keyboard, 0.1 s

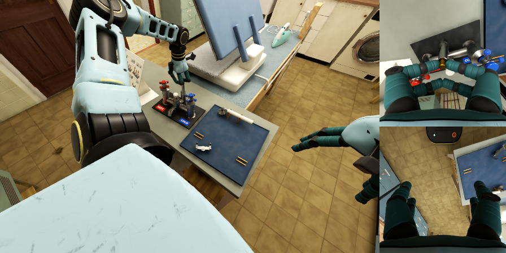R 301 301 120, 0 100 0, -59 0 81, 112, tips 19 -66 131, 19 66 131, -19 66 131, -19 -66 131. L -52 466 615, -2 100 2, 58 3 -81, 6, tips 19 11 109, 19 -12 109, -19 -6 107, -19 6 107. Base. Head 54 53. Camera 633, 0 81 59, 100 0 0

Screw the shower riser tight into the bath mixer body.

L> w4 e12 x6 thumb 0 -1 0 index 0 2 -1 middle 0 1 0 ring 0 -1 0
